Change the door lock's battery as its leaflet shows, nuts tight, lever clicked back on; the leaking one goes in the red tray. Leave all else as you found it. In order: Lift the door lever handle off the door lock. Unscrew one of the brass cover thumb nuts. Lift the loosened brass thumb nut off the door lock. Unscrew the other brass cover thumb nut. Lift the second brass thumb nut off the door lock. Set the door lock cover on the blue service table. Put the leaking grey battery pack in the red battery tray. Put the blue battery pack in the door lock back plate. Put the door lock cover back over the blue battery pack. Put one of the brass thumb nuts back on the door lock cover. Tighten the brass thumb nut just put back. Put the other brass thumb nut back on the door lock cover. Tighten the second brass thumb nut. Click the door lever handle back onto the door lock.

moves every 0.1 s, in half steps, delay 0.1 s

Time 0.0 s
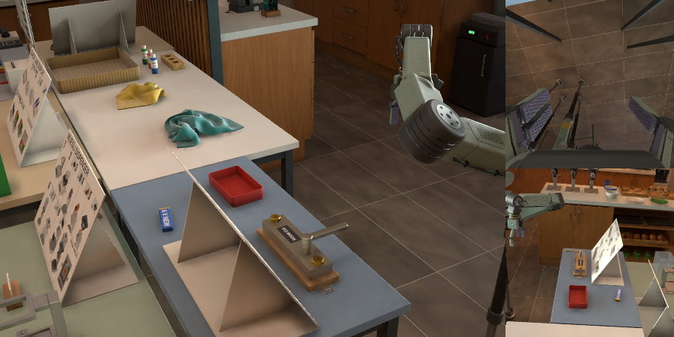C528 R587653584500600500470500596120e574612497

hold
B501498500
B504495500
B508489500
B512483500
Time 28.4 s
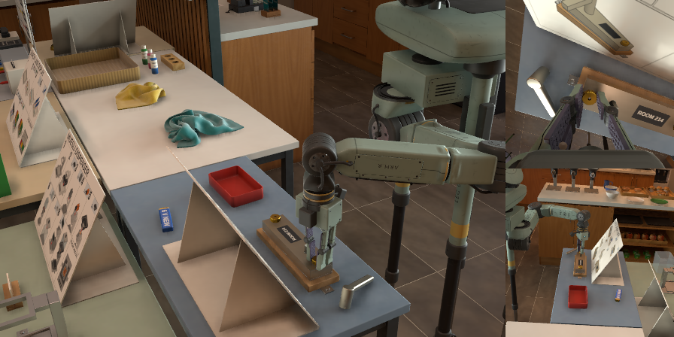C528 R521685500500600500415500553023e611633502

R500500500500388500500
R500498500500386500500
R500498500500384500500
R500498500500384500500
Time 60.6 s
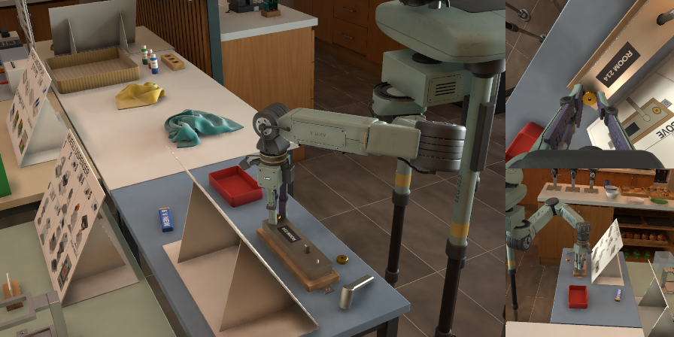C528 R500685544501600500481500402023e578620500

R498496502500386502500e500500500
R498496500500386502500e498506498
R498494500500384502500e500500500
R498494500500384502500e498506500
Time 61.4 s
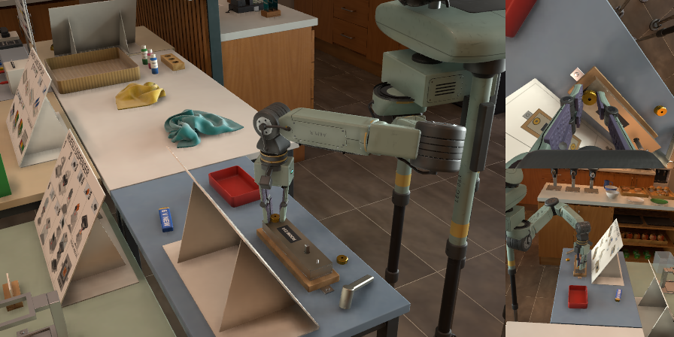C528 R500685544500600500600500491023e579621499

R498494500500402502500e500502500
R498494498498420502500
R498494498500454500500
R498494498500484500500
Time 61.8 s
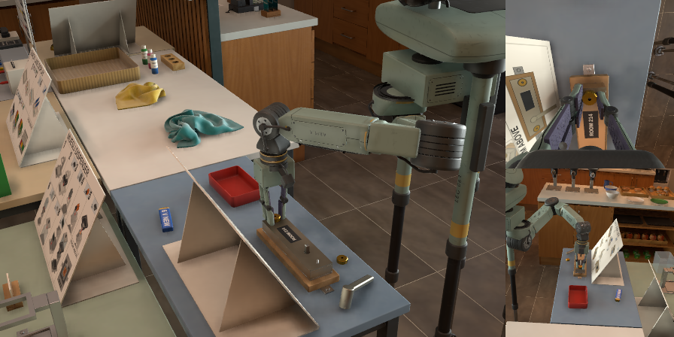C528 R500685544500600500589500545023e579619500

hold
hold
R498494500498502502510
hold
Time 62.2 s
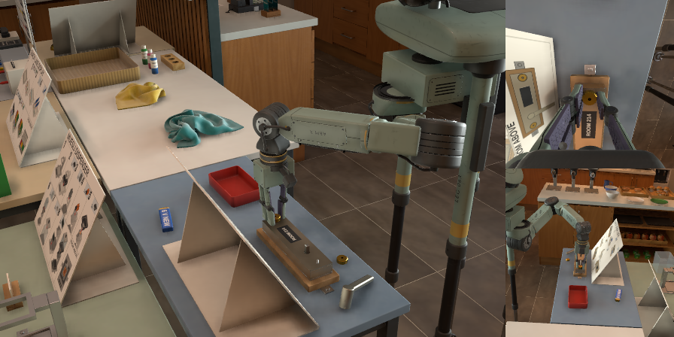C528 R500685544500600500588500547023e579619500

R498494498500500500500
hold
R502502500500506500500
R502500500500538500500
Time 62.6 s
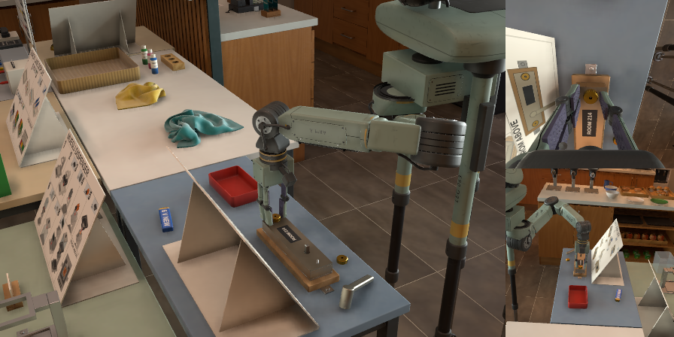C528 R500684544500600500589500546033e579619500

R500500500500572500500e493534489
R500500500500596500500
R500502500500608500500
R500500500500612500500
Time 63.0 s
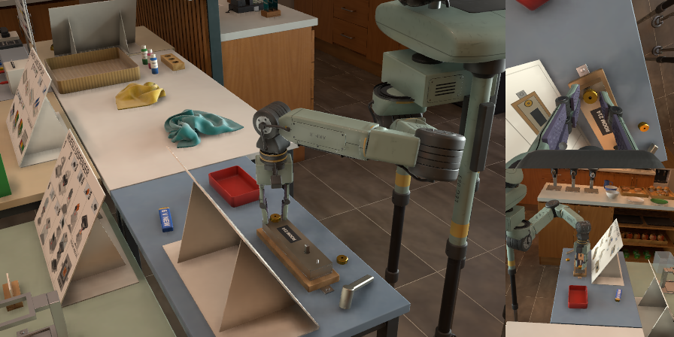C528 R500684544500600500599500484033e578626498

R500502500498616500500
R500500500498614500500e487540492
R500500502500614500500
R500502500500616500500
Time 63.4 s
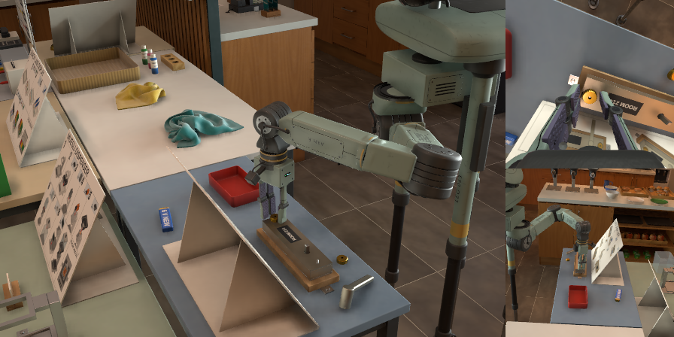C528 R500684544500600500555500416033e576635496

R500502500500616500500e498506500
R500500500498616500500
R500500500498616500500e498502500
R500500500500614498500e500488502
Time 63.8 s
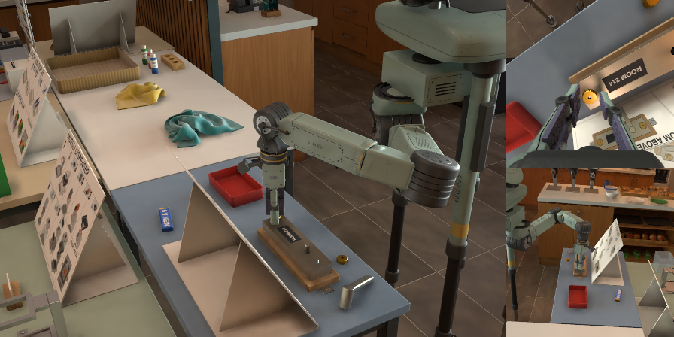C528 R500684544500600500474499404033e575637496

R500500500500616498500
R500500500500614500500e498512498
R500502500500616500500e502498500
R500500500500614500500
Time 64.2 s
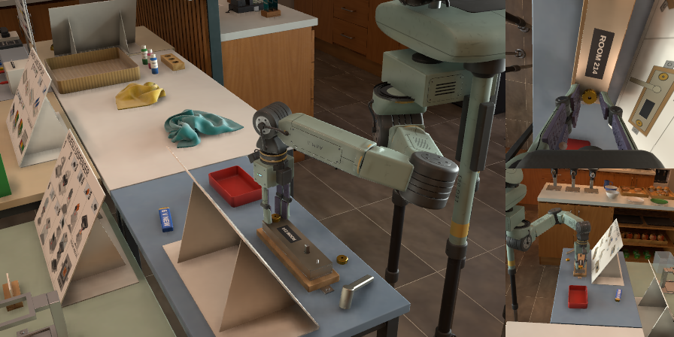C528 R500685544500600500410500456033e575636496

R500500500500614500500e502498500
R500500500500616500500e502490502
R500500500500616500500
R500500500500616500500e500502500
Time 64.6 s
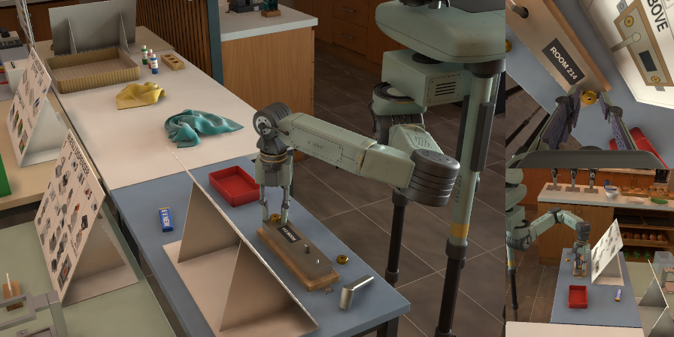C528 R500684544500600500407500537033e575637496

R500502500500616500500e502498500
R500500500498616500500
R500500500500612500500e498506500
R500500500500598498500e500488502
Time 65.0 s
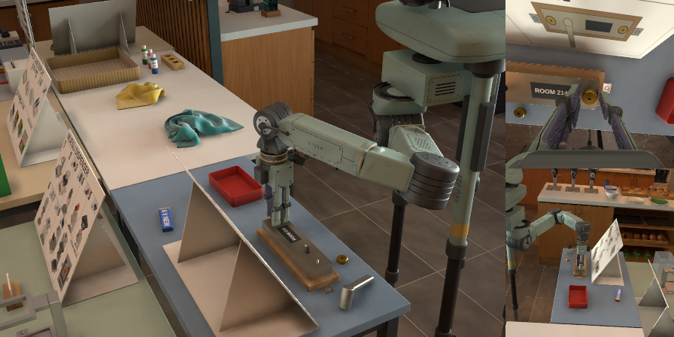C528 R500685544500600500465500594033e575638496

R500500500500576498500
R500500500500544500500
hold
hold
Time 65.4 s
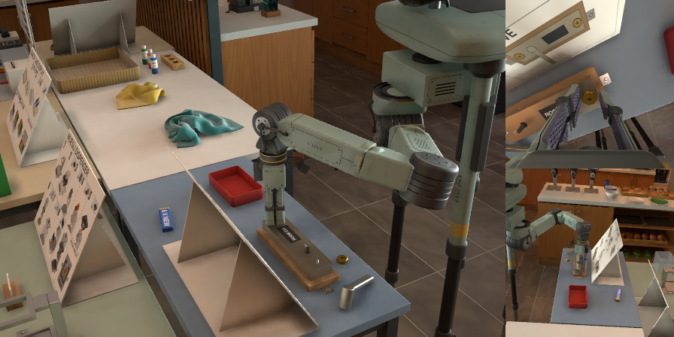C528 R500685544500600500501500600033e575638496

R500500500500500500500
hold
hold
R500500500500500500483
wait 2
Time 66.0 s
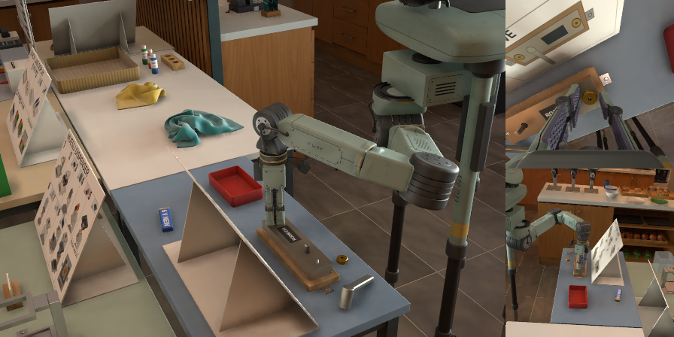C528 R500685544500600500501500600030e575638496

hold
hold
hold
R500500500500494500491
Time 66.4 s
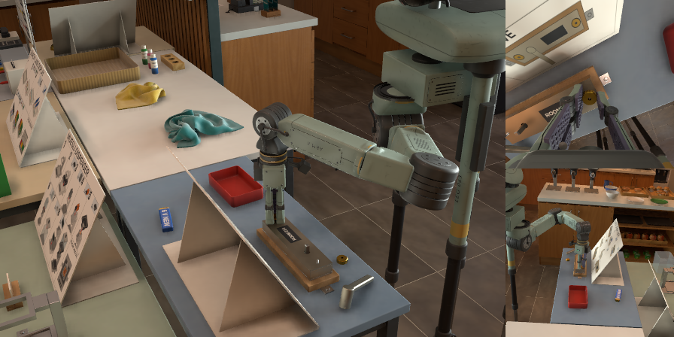C528 R500685544500600500501500600023e575638495

R500500500500464500500
R500500500500430500500
R500498500500404500500
R500498500500392500500e509454509
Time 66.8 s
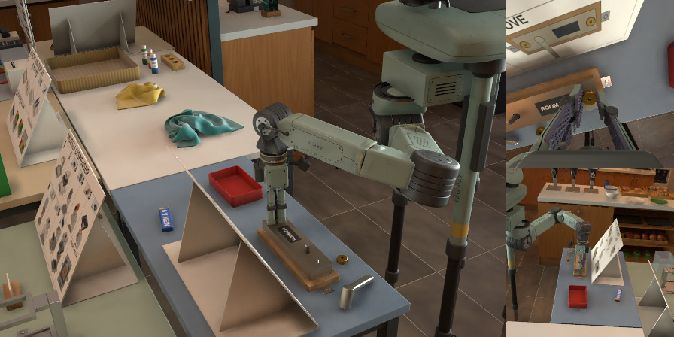C528 R500685544500600500467500594023e576634496

R500498500500388500500
R500498500500386500500
R500498500500384500500
R500498500500386500500
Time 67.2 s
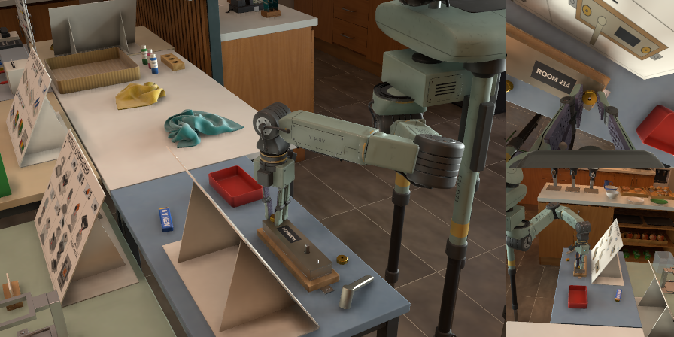C528 R500685544500600500408500540023e578624498

R500498502500386500500e504464513
R500498502500386500500e499488504
R500496502500386500500e500498500
R498496502500384500500e496508497
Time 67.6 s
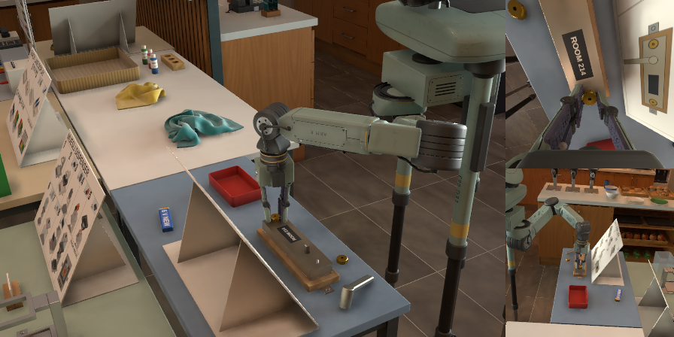C528 R500685544500600500409500459023e579620499

R498496502500384500500
R498496502500384502500e498502500
R498496502500386502500e502500498
R498496500500386502500e499510496
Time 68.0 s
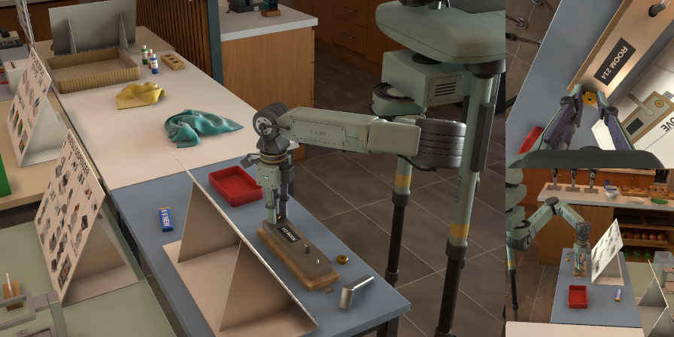C528 R500685544501600500469500405023e578620500

R498496500500384502500e502498500
R498496500500384502500e502500500
R498494500500386502500e502496502
R498494500500386502500e502504498
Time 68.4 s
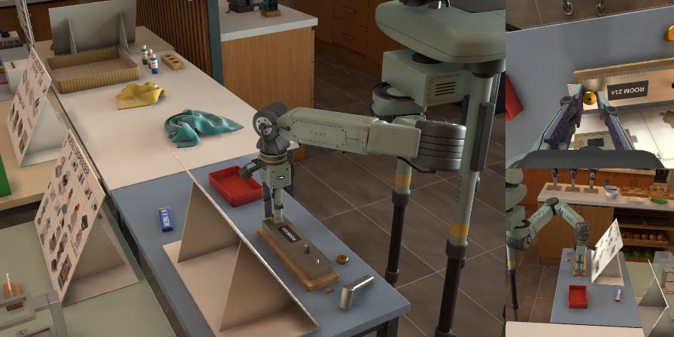C528 R500685544501600500551500414023e579620500

R498494500500388502500e500500500
R498494500500386502500e502494502
R498494500500386502500e500498502
R498494500500388502500
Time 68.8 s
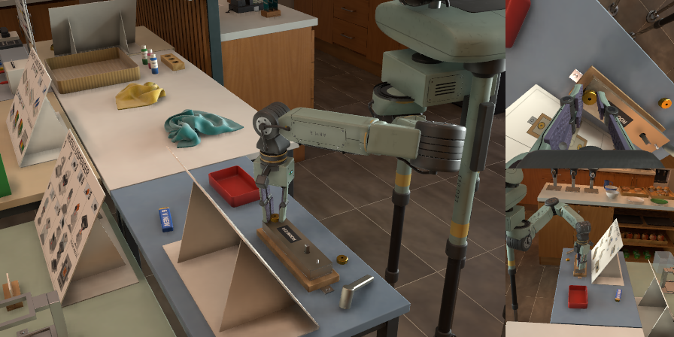C528 R500685544500600500598500480023e579620499

R498494500500402500500e503472510
R498494500498420500500e501484504
R498494500498456500500
R498494500500482500500
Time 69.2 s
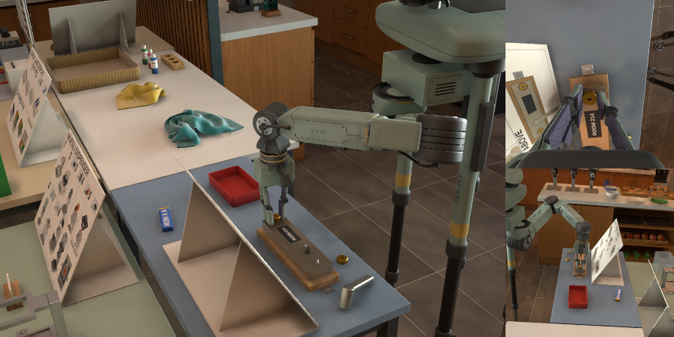C528 R500685544500600500590500543023e579618501

hold
hold
R500494498500502502510
hold
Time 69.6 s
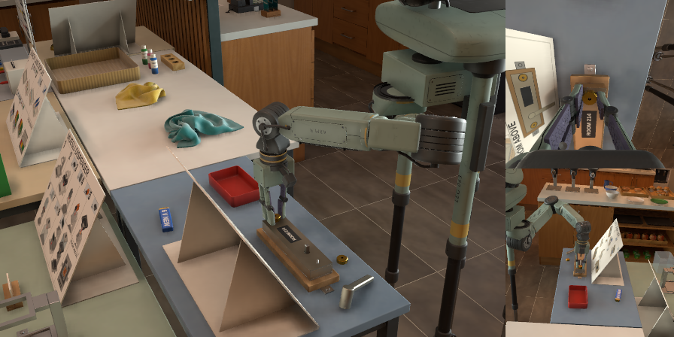C528 R500685544500600500589500546023e579618501

hold
hold
R500500500500506498500
R500500502498536498500
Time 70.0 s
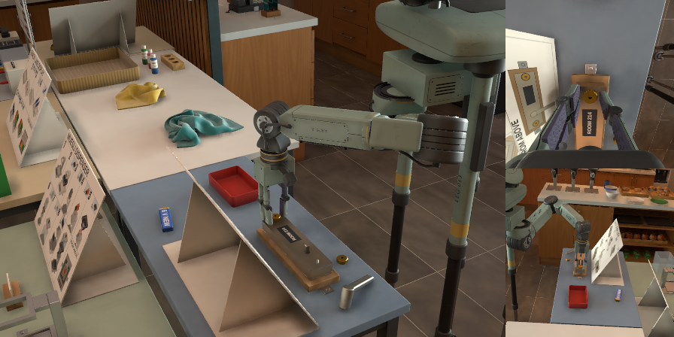C528 R500684544500600500589500546033e579617501

R500502502500570500500e491534489
R500502500500596500500
R500502498500608500500
R500500500500612500500
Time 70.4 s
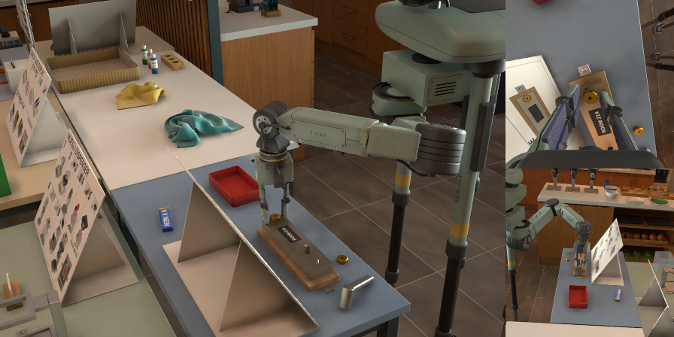C528 R500684544500600500600500493033e578625498

R500500502500612500500
R500500500500614500500e489544491
R500502500500614500500
R500502500498616500500
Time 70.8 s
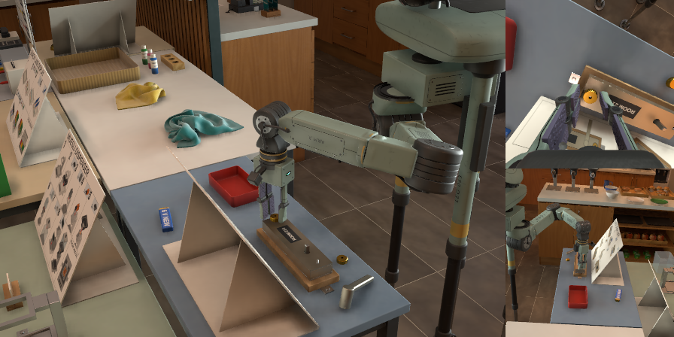C528 R500684544500600500562500422033e576634496

R500500500498616500500e492512499
R500500500500616500500e498498502
R500502500500616500500
R500502500500616500500e500502500
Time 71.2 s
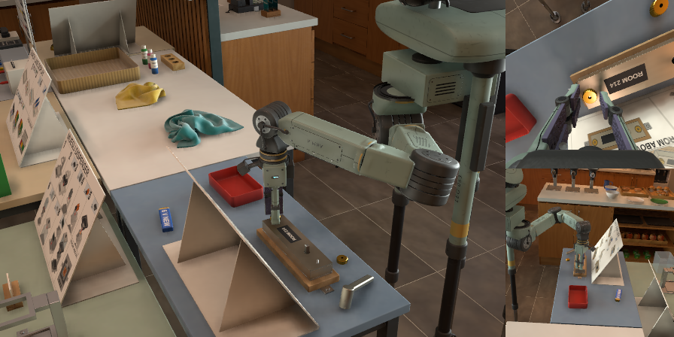C528 R500684544500600500483500401033e575636496

R500500500500614500500e500494502
R500500500500614500500
R500500500500616500500e500494502
R500502500500616500500
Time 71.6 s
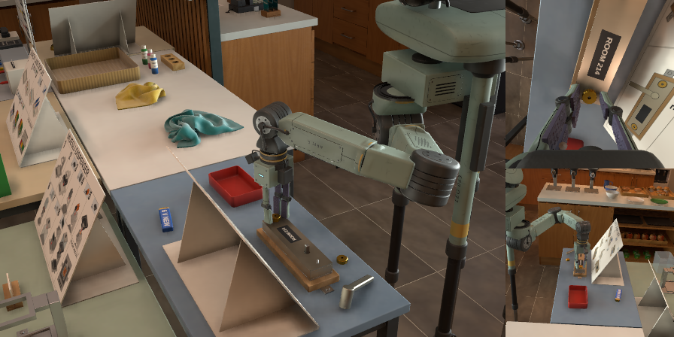C528 R500684544500600500416500446033e575636496

R502500500498614500500
R500500500500614500500e502496500
R498500500500616500500
R500500500500616500500e496510499
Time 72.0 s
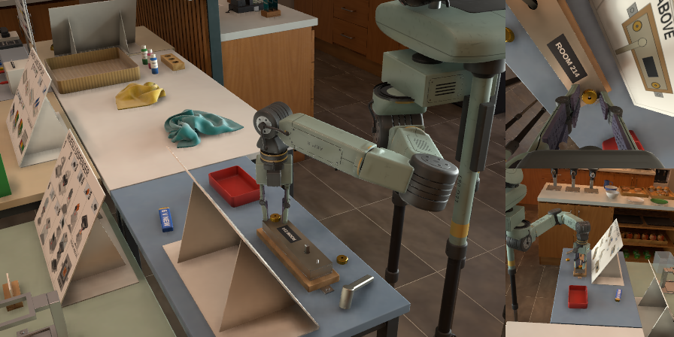C528 R500684544500600500404500527033e575637496

R500502500500616500500e502498500
R500502500498616500500e500490502
R500500500498612500500e498502500
R500500500500598498500e502492500
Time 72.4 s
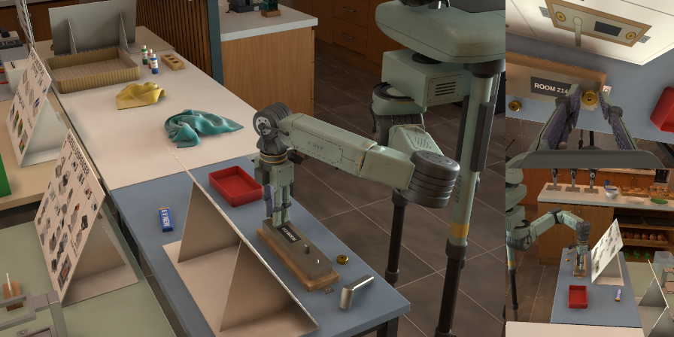C528 R500685544500600500455500589033e575637496

R500500498500578498500e504488501
R500500500500546500500
hold
R500500500500502500500
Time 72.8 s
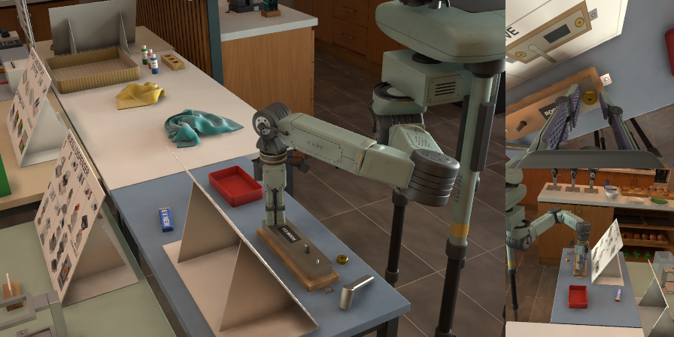C528 R500685544500600500500500600033e575636496

hold
R500500500500500500483
R500500500
hold
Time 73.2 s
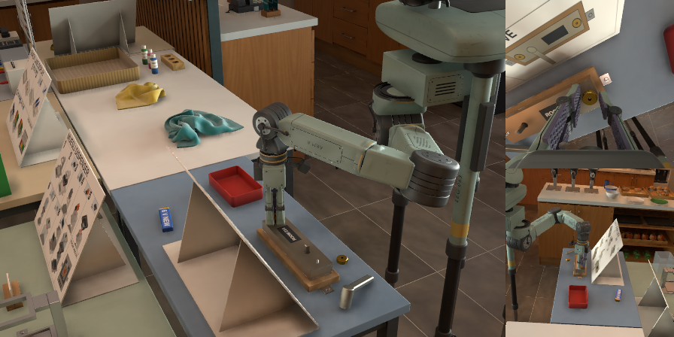C528 R500685544500600500501500600025e575636496

hold
hold
hold
R500500500500494500491
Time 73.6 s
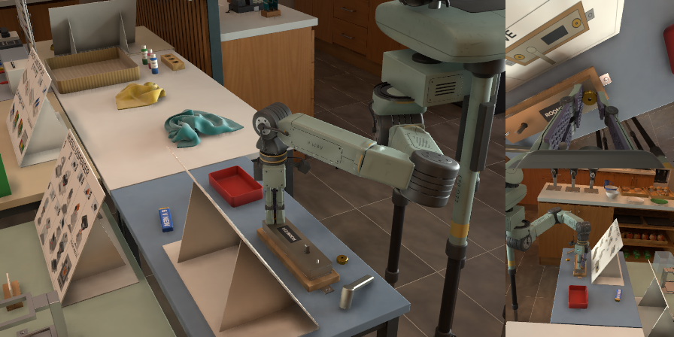C528 R500685544500600500501500600023e575636496

R500500500500464500500
R500498500500430500500
R500498500500404500500
R500498500500392500500
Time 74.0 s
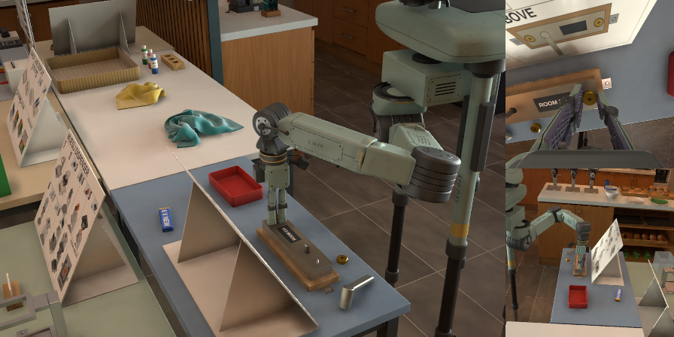C528 R500685544500600500457500590023e576632496

R500498500500388500500
R500498500500388500500e511452511
R500498502500388500500
R500498502500386500500
